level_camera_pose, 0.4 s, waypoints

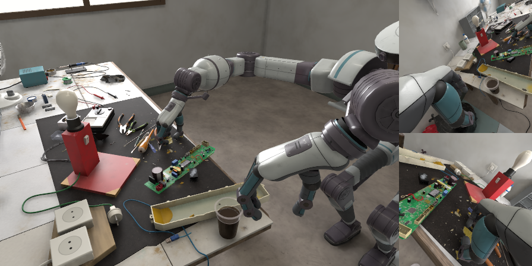R -129 604 907, -4 100 -3, -69 -5 -72, 15, tips 24 34 133, 26 83 135, 8 54 93. L 135 387 359, 1 100 0, 99 -1 -10, 56, tips 21 -19 153, 30 -96 154, 5 -96 155. Camera 603, -1 53 85, 100 2 0
R468651477496600497431495428015t500500500i500500500m500500500 L534597340501600500599499490056t500500500i500500500m500500500

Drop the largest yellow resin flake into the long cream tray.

R468652477497600497430496428008t500503500i500493500 Lt501500500
